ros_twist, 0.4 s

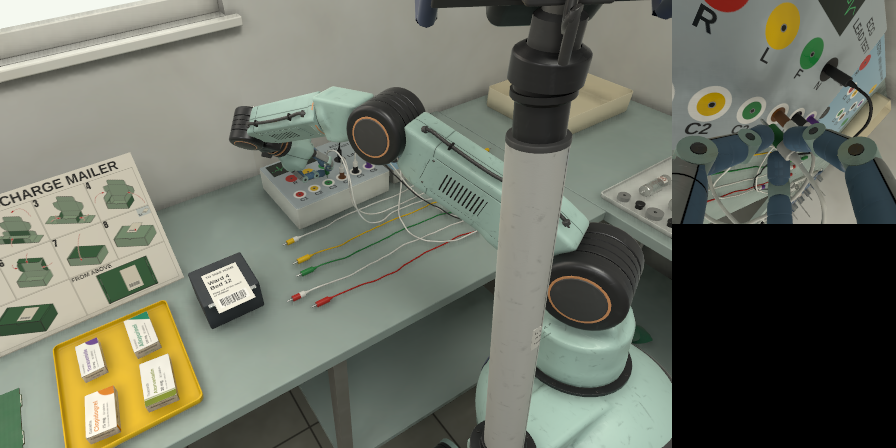R 626 78 127, 8 -71 -70, 6 -70 72, 11, tips 0 -18 147, 11 2 144, -12 2 145. Base. Camera -252 528 785, 67 -36 -65, -52 -85 -6

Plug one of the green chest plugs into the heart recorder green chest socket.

twist: {linear: {x: -0.002, y: -0.002, z: -0.035}, angular: {x: -0.02, y: 0.04, z: 0.00}}
gripper: {position: 0.000}
thumb: {thumb_x: 0.000, thumb_y: 0.000, thumb_z: 0.000}
index: {index_x: 0.000, index_y: 0.000, index_z: 0.000}
middle: {middle_x: 0.000, middle_y: 0.000, middle_z: 0.000}
cmd_vel: {linear: {x: 0.000, y: 0.000}, angular: {z: 0.000}}
